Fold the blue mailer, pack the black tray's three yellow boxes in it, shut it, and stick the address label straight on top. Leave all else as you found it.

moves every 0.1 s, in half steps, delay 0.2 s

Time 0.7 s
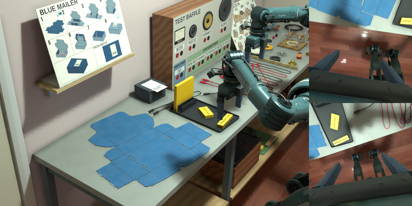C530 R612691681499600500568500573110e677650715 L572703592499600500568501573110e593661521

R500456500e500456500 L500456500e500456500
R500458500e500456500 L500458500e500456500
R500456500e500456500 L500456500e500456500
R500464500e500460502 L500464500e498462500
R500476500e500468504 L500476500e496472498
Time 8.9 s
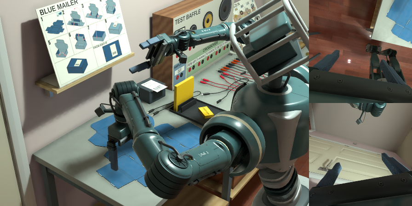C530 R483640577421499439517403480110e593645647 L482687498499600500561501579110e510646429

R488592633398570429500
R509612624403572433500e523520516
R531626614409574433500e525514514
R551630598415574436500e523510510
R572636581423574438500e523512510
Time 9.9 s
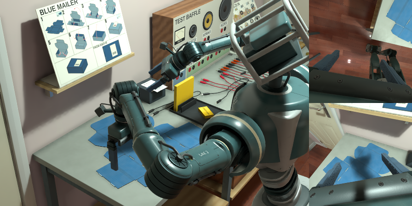C530 R501694628431570515518496598110e606652653 L482687498499600500561501579110e510646429

R601562507473552456500
R592548501479544461500
R582536498484536467500
R568526497488530471500
R556518496492524477500
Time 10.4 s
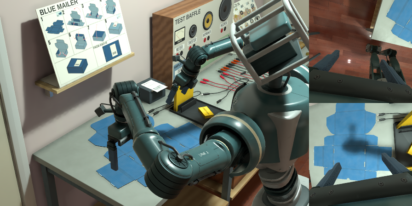C530 R527712630470594516561506579110e610654654 L482687498499600500561501579110e510646429

R540512497495518482500
R526506498497510488500
hold
R502500500
R500500500500500500500
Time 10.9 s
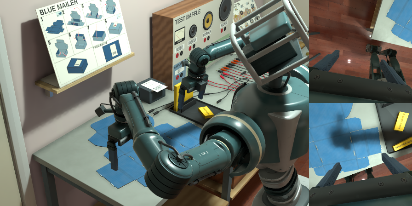C530 R538716629488598513574500567110e611654655 L482687498499600500561501579110e510646429

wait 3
L498502500502498500500
L494506502506496498500
L492512505508494495500
L488518507512492495500
L487522511514492495500
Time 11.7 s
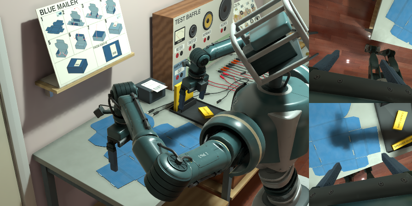C530 R538716629489598513574500567110e611654655 L481688499501600503559497581110e509648429

L483526515518490493500
L484532523519490491500e484554499
L482536533519490489500e476564504
L483540543519492489500e467566515
L486542555519494487500e465572521
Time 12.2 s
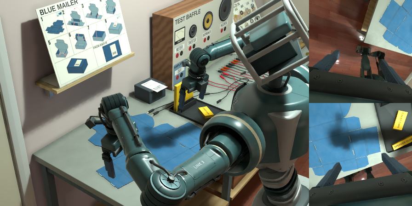C530 R538715629488598513574500567110e611654655 L477696503507598519551480584110e505661428

L489542567519498489500e460568531
L492542579517500489500e455560543
L497538590513504489500e450550556
L503534600509506491500e447542566
L510530608508510493500e446534578
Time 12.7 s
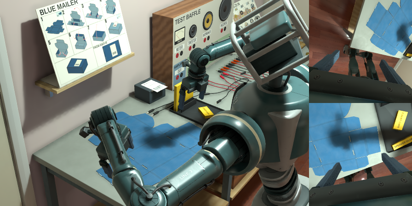C530 R538716629489598513574500567110e611654655 L475707521518592534546462580110e494678438

L516526607504512498500e448516582
L520522609500514502500e449504592
L524516605497514508500e453488596
L526514600493516511500e459478593
R500500500 L523512589491514515500e467468591
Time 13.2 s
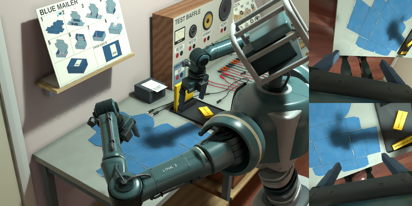C530 R538716629489598513574500567110e611654655 L480713552522592532555461574110e481682461

L520510581489514519500e473456592
Re500502500 L517508569490512523500e482450584
Re500498500 L510504557490510523500e490448575
L504502548490510523500e495448571
L499502540490508525500e500446560
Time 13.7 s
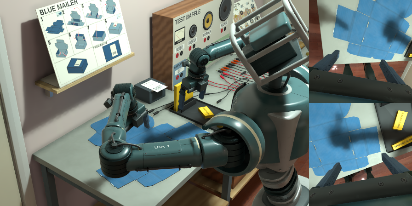C530 R538715629489598513574500567110e611654655 L484716571509597521568478570110e475671483

L494500533492506525500e504450552
L492498523492504521500e505460540
L491496517493504517500e507464534
L493500513495502514500e506474524
L495498510497502510500e505480518
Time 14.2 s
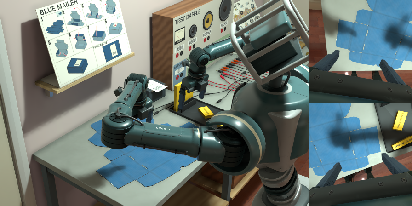C530 R538715629489598513574500567110e611654655 L483716577493599514574496567110e476659496

Le503490508
hold
hold
R495510508500500500460 L490512503502500502460
R490524521500500500460 L479524510502498502460
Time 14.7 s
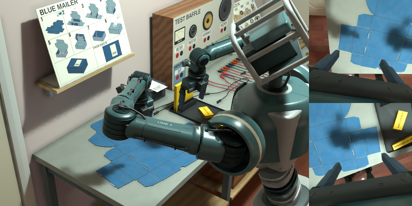C530 R538715629489598513574500567110e611654655 L482715578489599513575500567110e477656498

R483546537500500500460 L461544517504498504460
R476562552498500500460 L448560524506500506460
R473570562498500500460 L438572527509500507460
R471574566500500500460 L434574529509500507460
R471574564500498500460 L436574529509500507460e501534518
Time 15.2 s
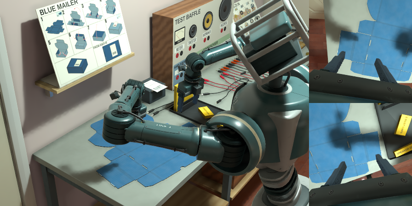C530 R533729641489599512574500567067e610661655 L470729584484597518574500567067e476663500

R469576565500498502460e478532498 L434576529509500507460
R469574565500500502460e474534496 L434574529509500507460
R471570562500500502460 L438572527509500507460
R478570550500500500464 L449572522506500506464
R484564533 L465564515504500504500
